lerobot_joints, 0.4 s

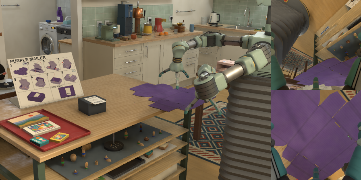R joints 89 15 -98 80 -134 107 34, 571 -95 981, 10 -18 -98, -99 4 -11, 142, tips 0 -108 127, 95 55 129, -95 55 129. L joints 57 56 -79 141 -149 99 109, 321 184 921, 9 -18 -98, 57 82 -10, 142, tips 0 109 127, 94 -54 130, -94 -54 130. Torso joints 443. Base. Camera -62 1951 1587, 39 -87 -30, -91 -42 3
{"right_j1.pos": 88.6, "right_j2.pos": 15.4, "right_j3.pos": -98.2, "right_j4.pos": 79.6, "right_j5.pos": -133.5, "right_j6.pos": 107.0, "right_j7.pos": 34.2, "right_grip.pos": 100, "right_thumb_x.pos": 0.0, "right_thumb_y.pos": -108.4, "right_thumb_z.pos": 127.3, "right_index_x.pos": 95.0, "right_index_y.pos": 54.8, "right_index_z.pos": 129.0, "right_middle_x.pos": -95.0, "right_middle_y.pos": 55.1, "right_middle_z.pos": 128.9, "left_j1.pos": 57.1, "left_j2.pos": 55.9, "left_j3.pos": -79.3, "left_j4.pos": 141.3, "left_j5.pos": -148.9, "left_j6.pos": 98.6, "left_j7.pos": 108.8, "left_grip.pos": 100, "left_thumb_x.pos": 0.0, "left_thumb_y.pos": 108.7, "left_thumb_z.pos": 127.2, "left_index_x.pos": 94.2, "left_index_y.pos": -54.4, "left_index_z.pos": 129.6, "left_middle_x.pos": -94.2, "left_middle_y.pos": -54.4, "left_middle_z.pos": 129.6, "t1.pos": 443.3, "forward.pos": 0.0, "left.pos": 0.0, "turn_left.pos": 0.0}

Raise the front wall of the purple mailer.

{"right_j1.pos": 88.6, "right_j2.pos": 15.1, "right_j3.pos": -98.3, "right_j4.pos": 79.1, "right_j5.pos": -133.4, "right_j6.pos": 107.0, "right_j7.pos": 34.0, "right_grip.pos": 100, "right_thumb_x.pos": 0.0, "right_thumb_y.pos": -109.3, "right_thumb_z.pos": 126.5, "right_index_x.pos": 94.8, "right_index_y.pos": 55.0, "right_index_z.pos": 129.3, "right_middle_x.pos": -95.2, "right_middle_y.pos": 55.3, "right_middle_z.pos": 128.6, "left_j1.pos": 57.1, "left_j2.pos": 56.1, "left_j3.pos": -79.2, "left_j4.pos": 141.0, "left_j5.pos": -148.5, "left_j6.pos": 98.2, "left_j7.pos": 108.5, "left_grip.pos": 100, "left_thumb_x.pos": 0.0, "left_thumb_y.pos": 109.8, "left_thumb_z.pos": 126.9, "left_index_x.pos": 95.1, "left_index_y.pos": -54.9, "left_index_z.pos": 128.7, "left_middle_x.pos": -95.1, "left_middle_y.pos": -54.9, "left_middle_z.pos": 128.7, "t1.pos": 443.3, "forward.pos": -13.6, "left.pos": -16.8, "turn_left.pos": -0.1}
